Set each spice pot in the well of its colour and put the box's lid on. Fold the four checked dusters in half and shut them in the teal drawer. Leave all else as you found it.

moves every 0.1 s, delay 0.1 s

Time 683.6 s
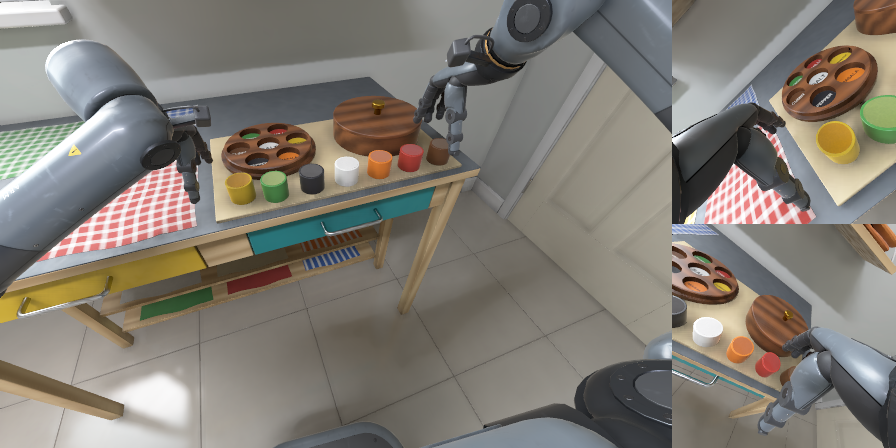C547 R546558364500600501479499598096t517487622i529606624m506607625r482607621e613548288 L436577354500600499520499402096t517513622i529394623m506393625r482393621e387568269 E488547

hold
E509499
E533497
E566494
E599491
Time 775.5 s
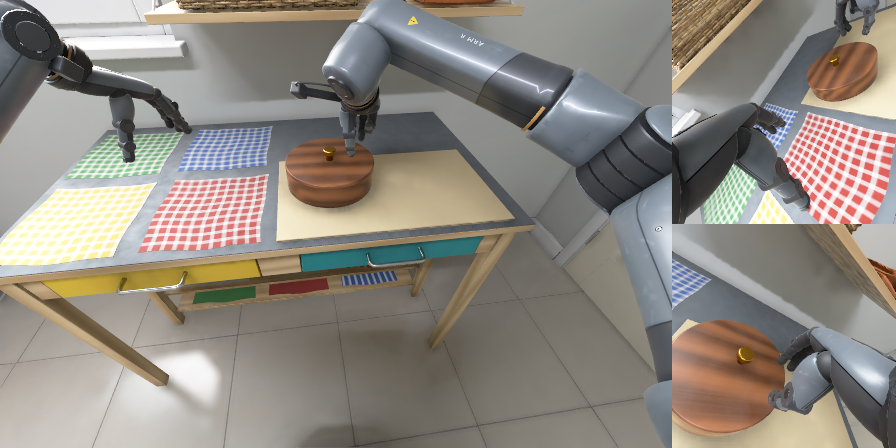C545 R511570385502599513523487596041t517518623i526576625m506576624r487540566e578536307 L417561368500600500457500410096t517513622i529394623m506393625r482393621e382561276 E500545

R504500497
hold
R500500500
hold
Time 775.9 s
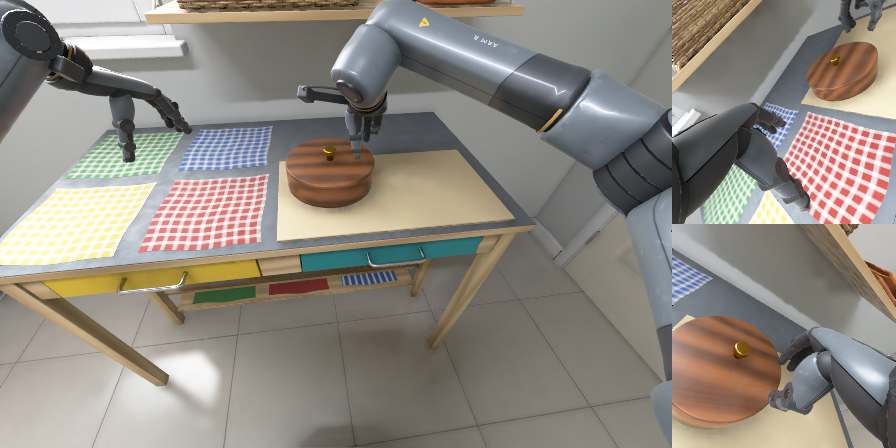C545 R513570384503599513522486597041t517518623i526576625m506576624r487540566e582536306 L418561368500600500457500410096t517513622i529394623m506393625r482393621e382561275 E500545

B496500500
B485500500
B470500500
B456500500
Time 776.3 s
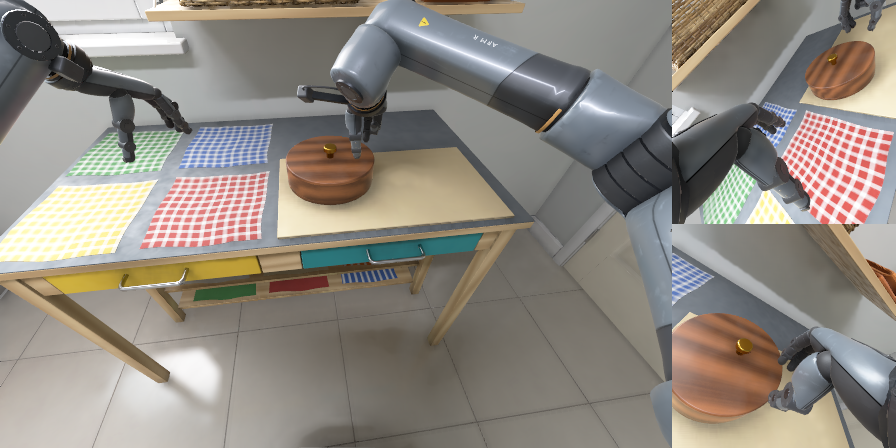C545 R513571384503599513522487597041t517518623i526576625m506576624r487540566e581536306 L418562367500600499457499410096t517513622i529394623m506393625r482393621e382561276 E500545

B448500500
B445500500
B449500500
B458500500
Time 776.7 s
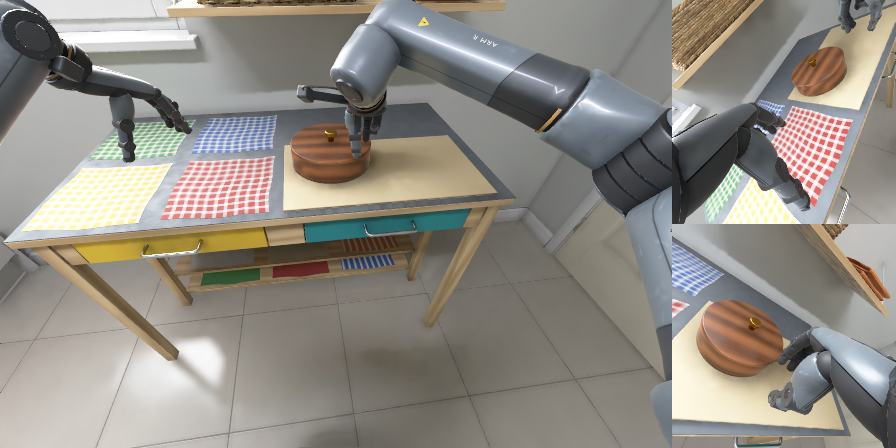C545 R513570384503599513522486597041t517518623i526576625m506576624r487540566e581536309 L418561368500600500457500410096t517513622i529394623m506393625r482393621e382561279 E500545

B471500500
B486500500
hold
hold
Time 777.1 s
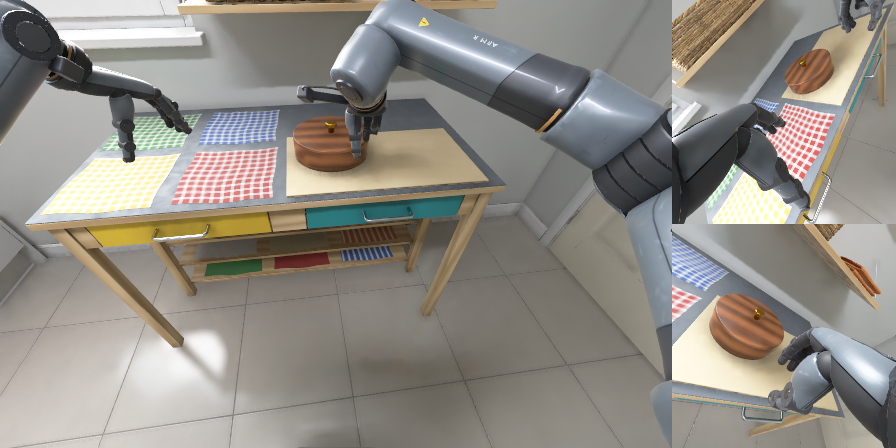C545 R513570384503599514522486597041t517518623i526576625m506576624r487540566e581536307 L418561368500600500457500410096t517513622i529394623m506393625r482393621e382562276 E500545

hold
hold
hold
hold
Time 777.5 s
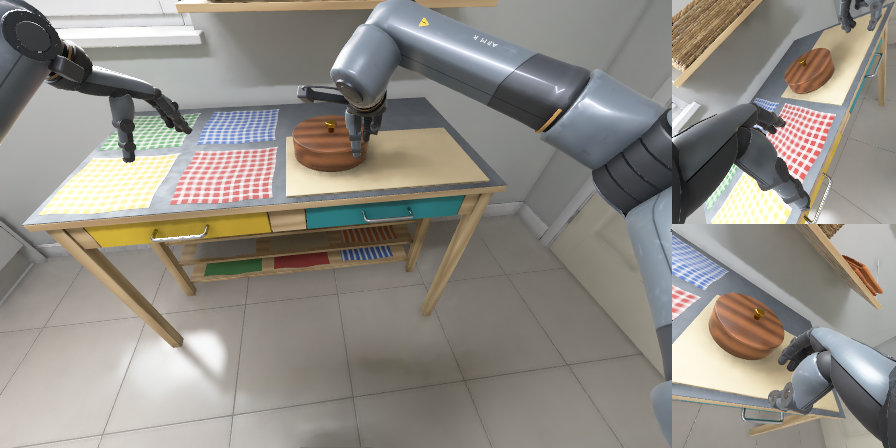C545 R513570384503599513522486597041t517518623i526576625m506576624r487540566e581536306 L418561368500600500457500410096t517513622i529394623m506393625r482393621e382561276 E500545

hold
hold
R498500499500500502500
R495502497500500505500
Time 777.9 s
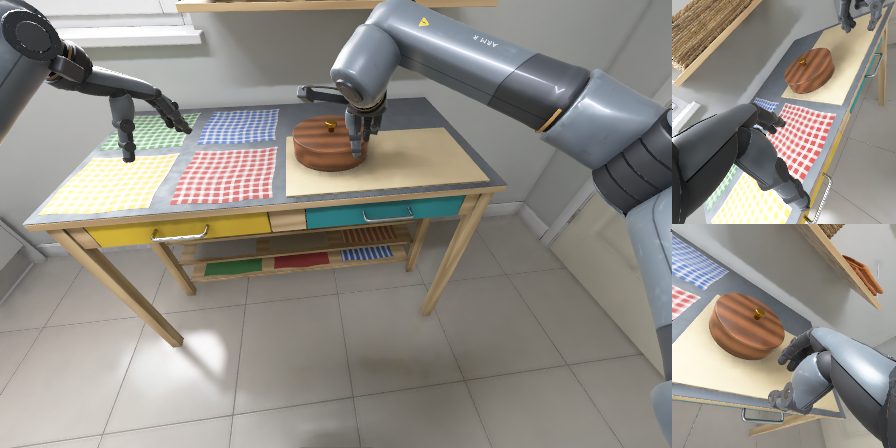C545 R513570384503599513522486597041t517518623i526576625m506576624r487540566e581536306 L418561368500600500457500410096t517513622i529394623m506393625r482393621e382561275 E500545

R491506496499501509500
R487508494498502514500e506504498
R482508491497502519500e508504497
R478507487496503523500e511509496
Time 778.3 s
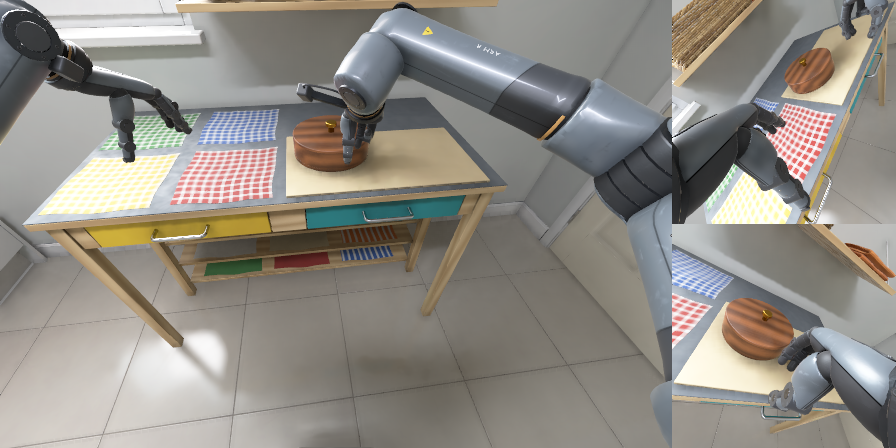C545 R507573382486598511525492596041t517518623i526576625m506576624r487540566e583538305 L418561368500600500457500410096t517513622i529394623m506393625r482393621e382561275 E500545

R476507485494505527500e511510496
R473505482492507532500e514511494
R472501479489509535500e514514494
R472496477485510539500e516515492
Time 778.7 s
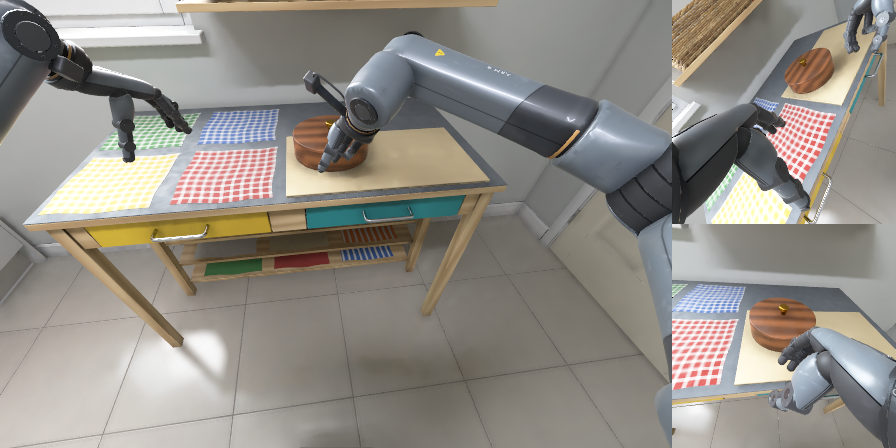C545 R494575375447585505532514594041t516518623i526576625m506576624r487540566e588542303 L418561368500600500457500410096t517513622i529394623m506393625r482393621e382561275 E500545

R474491475482512542500e517516491
R477485475477515544500e518515490
R482479476473516546500e518514488
R488475479469517547500e519517486
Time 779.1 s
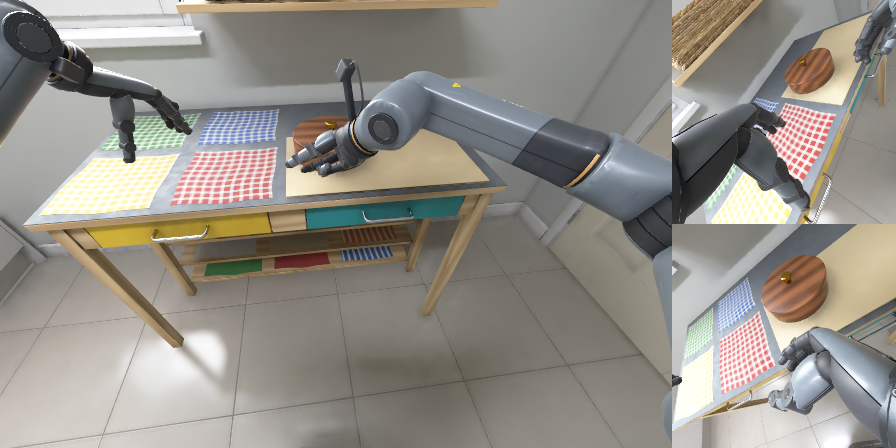C545 R482568364407537502526559576041t516518623i526576625m506576624r487540566e595548300 L418561368500600500457500410096t517513622i529394623m506393625r482393621e382561275 E500545

R495471482464518548500e520517484
R504471486460519549500e519515483
R511472491457519549500e519514482
R518475496454518548500e518515481
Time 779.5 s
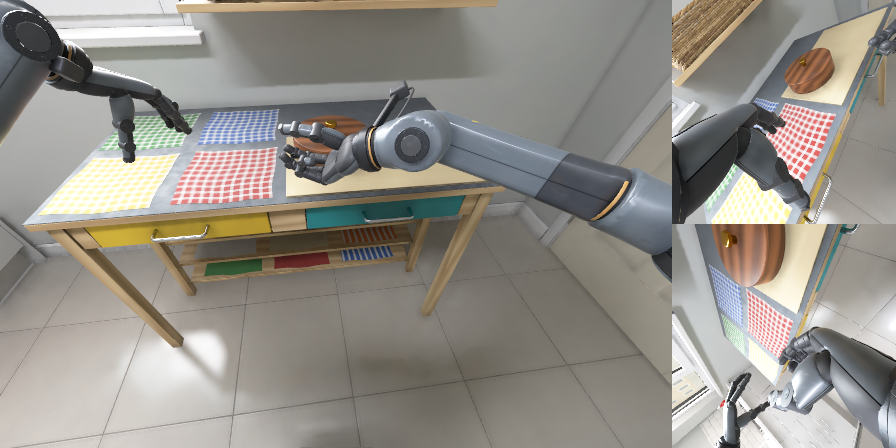C545 R481554358408474528482594529041t516518623i526576625m506576624r487540566e603554293 L418561368500600500457500410096t517513622i529394623m506393625r482393621e382561275 E500545

R525480501452518549500e517515480
R531487504451518549500
R534495506451517548500
R536502508452516547500
